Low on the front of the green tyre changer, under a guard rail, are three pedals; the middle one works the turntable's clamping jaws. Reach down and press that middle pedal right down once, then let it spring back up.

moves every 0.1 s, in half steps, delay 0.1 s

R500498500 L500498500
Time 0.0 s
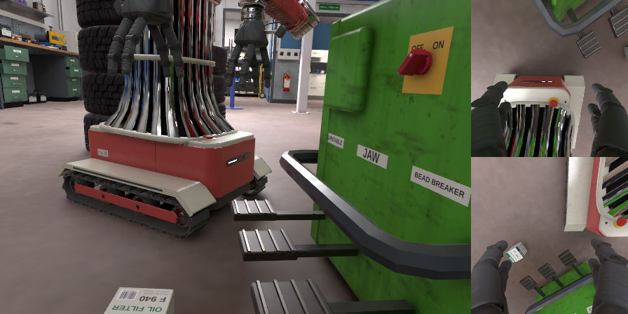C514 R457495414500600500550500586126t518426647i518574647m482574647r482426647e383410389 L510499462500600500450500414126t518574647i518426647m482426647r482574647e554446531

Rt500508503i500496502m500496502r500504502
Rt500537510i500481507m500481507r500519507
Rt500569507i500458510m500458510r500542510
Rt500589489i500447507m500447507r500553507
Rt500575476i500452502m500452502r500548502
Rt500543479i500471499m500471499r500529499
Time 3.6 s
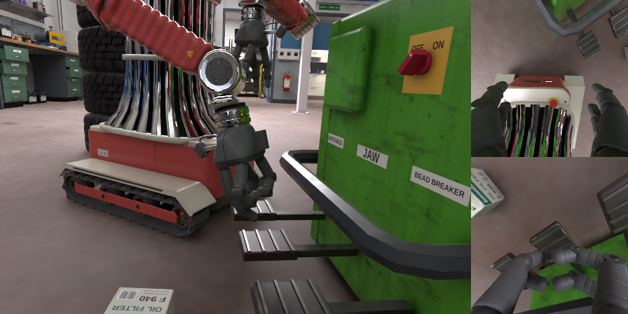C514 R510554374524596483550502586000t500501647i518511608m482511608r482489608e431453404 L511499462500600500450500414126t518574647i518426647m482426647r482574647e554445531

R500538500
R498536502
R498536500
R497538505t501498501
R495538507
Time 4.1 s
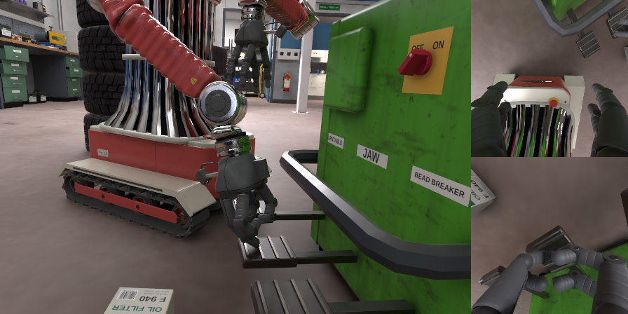C514 R511567373525595482550503586000t500502646i518511608m482511608r482489608e440455407 L511499462500600500450500414126t518574647i518426647m482426647r482574647e554445531

R493540509t501496502
R492540511
R488542516
R489544522t501495504
R490542526505500503500t500491506
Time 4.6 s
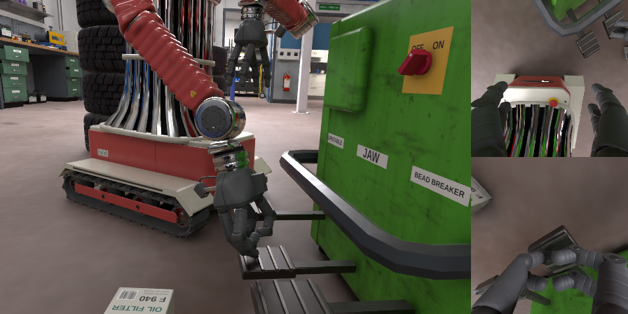C514 R510572371527594481551503586000t501507642i518511608m482511608r482489608e447455409 L510499462500600500450500414126t518574647i518426647m482426647r482574647e553445531

hold
R500502500500500500500t500488508 L502500498
Rt500486509
R499506496t501486508
hold
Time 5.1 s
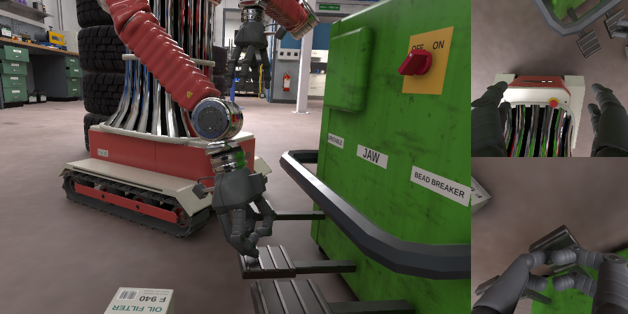C514 R510572371528594482551502586000t501508642i518511608m482511608r482489608e445456408 L510500462500600500450500414126t518574647i518426647m482426647r482574647e554446531

Rt501483508
R496504501t501482509
Rt501481509
R494502499t501481508
hold
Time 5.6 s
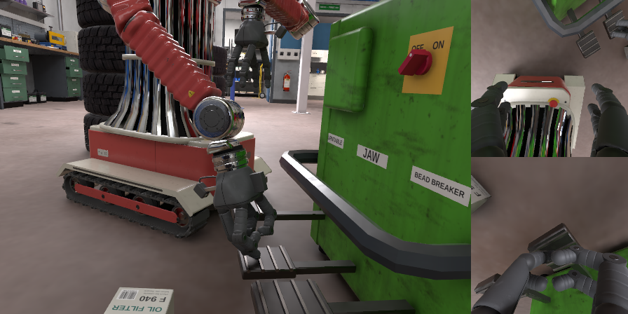C514 R511571371528594481550502586000t500504645i518511608m482511608r482489608e445456408 L511500462500600500450500414126t518574647i518426647m482426647r482574647e554445531

R492502499t502483507
Rt502482507
R492502499
R492502499t502482506
R492502499t502482506
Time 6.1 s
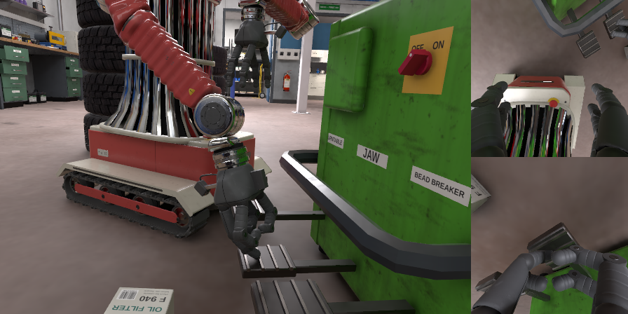C514 R511570371528594481551502586000t499499648i518511608m482511608r482489608e443455408 L511500462500600500450500414126t518574647i518426647m482426647r482574647e554445531

R492504499t503485505
R492504499t503488504
R490492503
R487474508
R485456508t503492503
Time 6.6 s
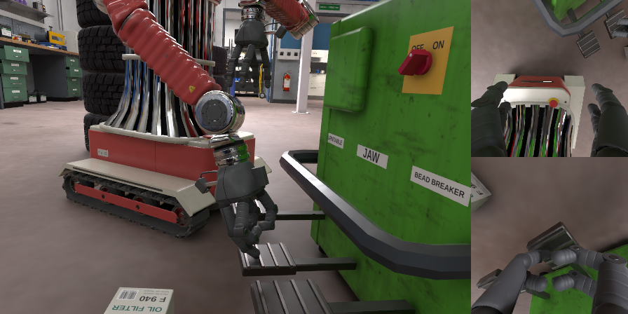C514 R512568372528594481551502586001t499494649i518511608m482511608r482489608e441455408 L511500462500600500450500414126t518574647i518426647m482426647r482574647e554445531

R485442506t503493503
R479426505t502499501
R465412509t501505499
R449412512t499512496
R438422515t498511495 L498498500
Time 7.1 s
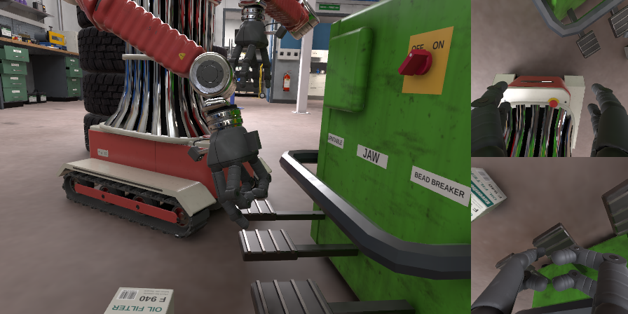C514 R508555373527594481551503586009t502487652i518511608m482511608r482489608e424451404 L511500462500600500450500414126t518574647i518426647m482426647r482574647e554445531

R437434513t498508496
R447450514
R465470509
R484488504
hold
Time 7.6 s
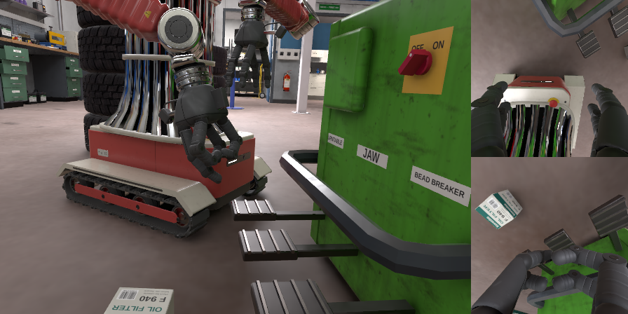C514 R493538377527594481551503586000t500500647i518511608m482511608r482489608e407442400 L510500462500600500450500414126t518574647i518426647m482426647r482574647e553445531

hold
hold
hold
hold
R498496500
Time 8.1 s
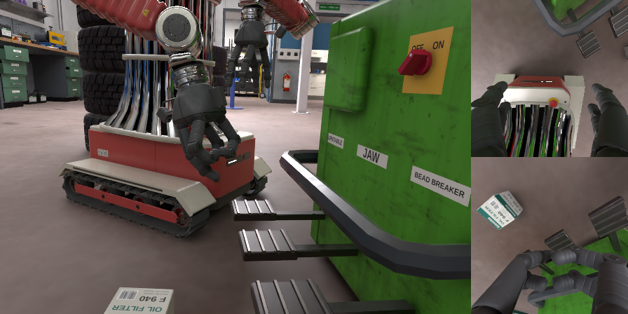C514 R493538377527594481551503586000t500500647i518511608m482511608r482489608e406442399 L510500462500600500450500414126t518574647i518426647m482426647r482574647e553445531

hold
hold
hold
Rt501498501i500500502m500500502r500500502
Rt504483506i500507517m500506517r500494517
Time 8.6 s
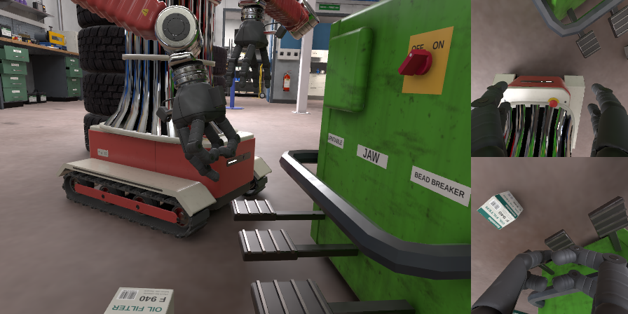C514 R493538377527594481551503586000t500500647i518511608m482511608r482489608e406442399 L510500462500600500450500414126t518574647i518426647m482426647r482574647e553445531

Rt508460507i500528535m500527535r500473535
Rt513442502i500552535m500552535r500448535
Rt513448495i500554519m500554519r500446519
Rt509466493
Rt505484495i500515498m500515498r500485498
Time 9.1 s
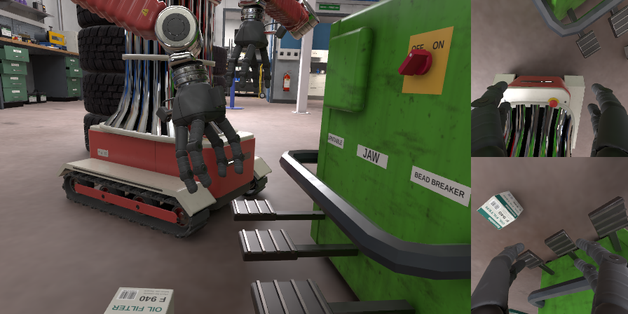C514 R493538377527594481551503586083t511450653i518550648m482549647r482451647e406442399 L510500462500600500450500414126t518574647i518426647m482426647r482574647e553445531

hold
hold
hold
hold
hold
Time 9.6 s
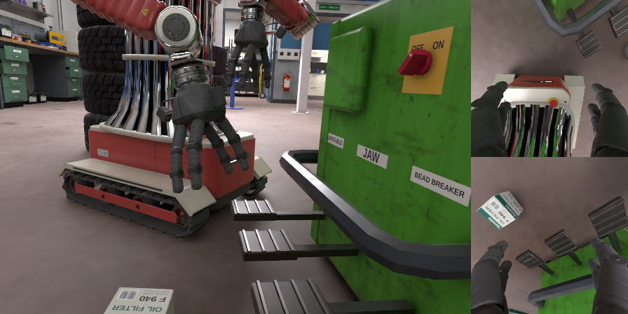C514 R493538377527594481551503586126t518426647i518574647m482573647r482427647e406442399 L510500462500600500450500414126t518574647i518426647m482426647r482574647e553445531

hold
hold
hold
hold
hold
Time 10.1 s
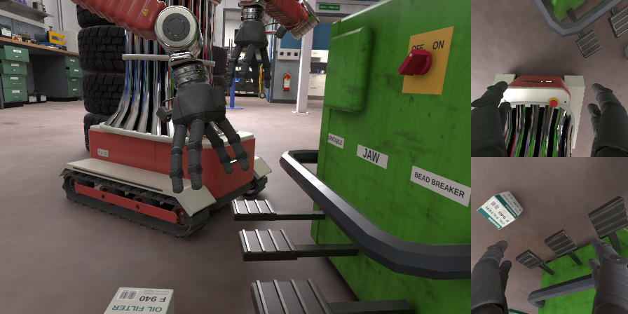C514 R493538377527594481551503586126t518426647i518574647m482573647r482427647e406442399 L510500462500600500450500414126t518574647i518426647m482426647r482574647e553446531

done
